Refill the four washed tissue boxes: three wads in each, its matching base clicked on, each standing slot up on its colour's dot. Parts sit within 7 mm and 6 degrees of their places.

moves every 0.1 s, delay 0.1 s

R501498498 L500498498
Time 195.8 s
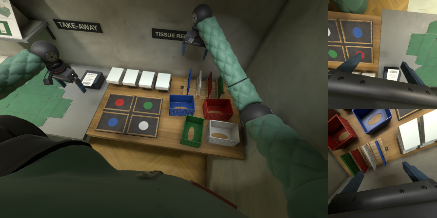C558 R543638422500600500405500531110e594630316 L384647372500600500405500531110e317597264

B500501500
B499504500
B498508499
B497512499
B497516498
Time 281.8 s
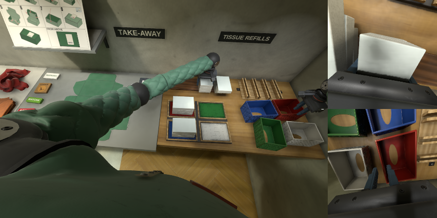C558 R687679352500600500497500600026e663628227 L571701424500600500400500510081e465636351

L498468498500505500500e503486510
L499456497501511500500e501484512
L499453494500515500500e500484513
L500454490500518500500
L499458486500519500500
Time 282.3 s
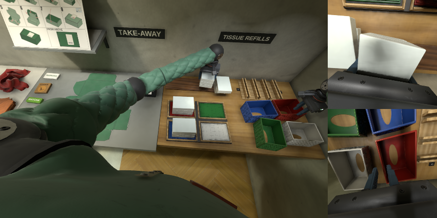C558 R687679352500600500497500600026e663628227 L571683422500600501404500527081e461632356

L500464480499519500500
L500473476499519500500
L500478472500519500500
L500485468500519500500
L500492462499519500500
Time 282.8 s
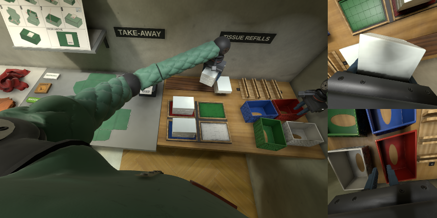C558 R687679352500600500497500600026e663628227 L571668410501600501419500559081e455628359

L500498458499519500500
L500505454500519500500e496506496
L501510452500519500500e497507495
L501515449499519500500e498510492
L501518448499518500500e500512490
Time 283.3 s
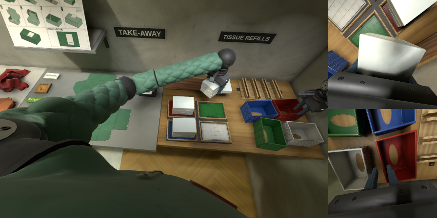C558 R687679352500600500497500600026e663628227 L572670387501600501444500583081e450632357

L501520446500517500500e500513489
L501519447500517500500
L501519449499517500500
L501519448499518500500
L501518449500517500500
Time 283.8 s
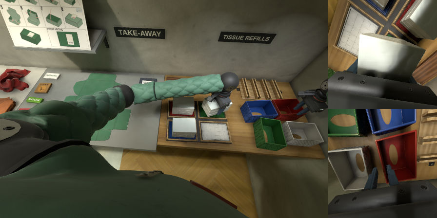C558 R687679353500600500497500600026e663628227 L573682360500600500474500596081e447639352

L500518451500516500500
L500516457500514500500
L500513464500512500500
L500509472499510500500
L500505481499507500500
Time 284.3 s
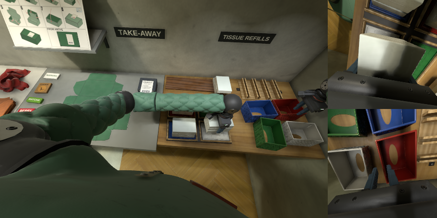C558 R687679353500600500497500600026e663628228 L574691337500600500501500600081e448645347

L499502490
L499500496
hold
hold
L501507500500500499500
L503516500
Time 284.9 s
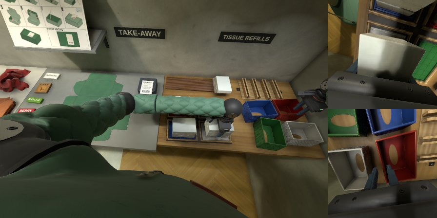C558 R687679353500600500497500600026e663628228 L574692334500600499504501600081e448645346

L502517499
L500512499500500500519
L499507499
hold
hold
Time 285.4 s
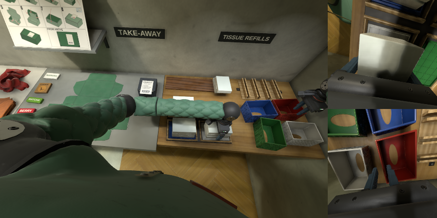C558 R687679353500600500497500600026e663628228 L575700334500600499504501600100e448647344

hold
hold
L498486500e505494506
L499473500e505490509
L499465500e507489510
L499464499
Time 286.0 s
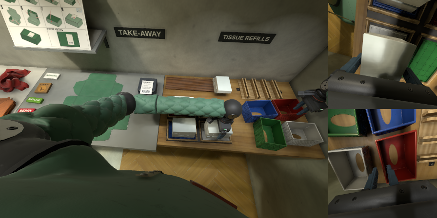C558 R687679353500600500497500600026e663629228 L575691334501600499504501600100e449645347

L499464499500498500500
L499467500500496500500
L500472503500490500500
L502477507500485500500
L504485512500482500500
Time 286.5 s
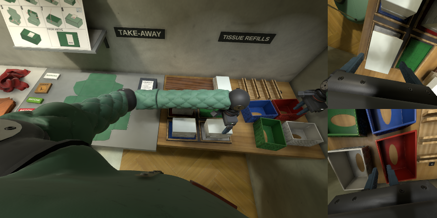C558 R687679353500600500497500600026e663629228 L575677335501600499494501600100e450642349

L505489517500481500500
L506493521500481500500
L508496524501481500500
L509498526501481500500
L509499526500482500500
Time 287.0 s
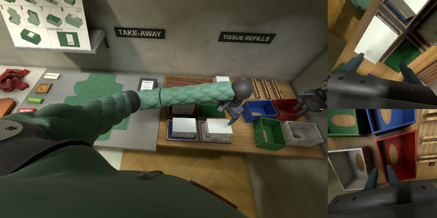C558 R687679353500600500497500600026e663629228 L580673347501600500457500590100e456644347

L508499526500482500500
L509498527501481500500
L509499527501481500500
L509499527500481500500
L508499526500482500500
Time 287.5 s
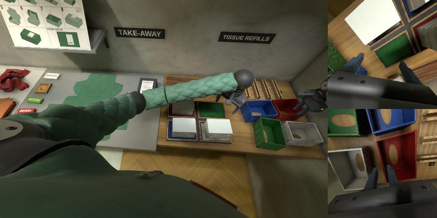C558 R687679353500600500497500600026e663628227 L586673362500600500429500571100e462644345

L508498526501482500500e519494502
L508498526501481500500e519493502
L509498526501481500500
L509499526501482500500
L509499527501482499500
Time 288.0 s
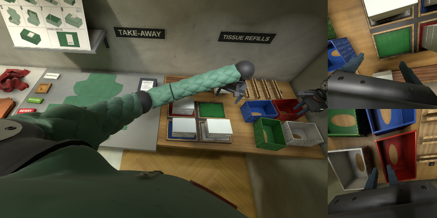C558 R687679353500600500497500600026e663628227 L591673376499600500410499543100e470642345

L509498526500482499500
L508498525500483500500
L507498521501485500500
L505499515501488500500
L503498512500491500500
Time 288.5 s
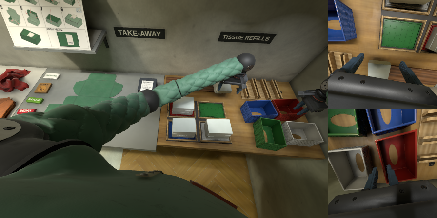C558 R686679352500600500497500600026e663628227 L595674387500600500401499517100e476640344

L503498510500493500500
L501498505501496500500
hold
L498498500
hold
hold
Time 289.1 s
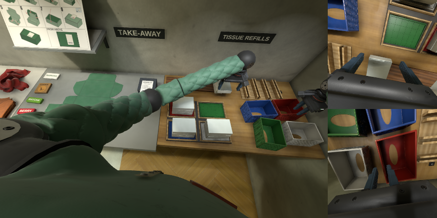C558 R686679352500600500497500600026e663628227 L596674391499600501400499508100e479638344

hold
L499513499500500499462
L499529499
L498539499499500499500e506504493
L499541499e507503493
L499539499
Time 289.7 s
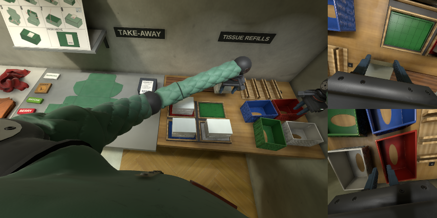C558 R686679353500600500497500600026e663628227 L596684391500600500400500508062e479641342

L499535500
L499525506
L499513513
L500504518
L500500520
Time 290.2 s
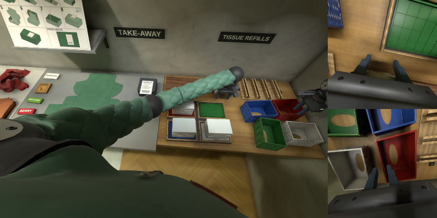C558 R686679353500600500497500600026e663628227 L597701394500600500400500508062e481643340

L501498519
L500497516500500500540
L499498507
L499498499
hold
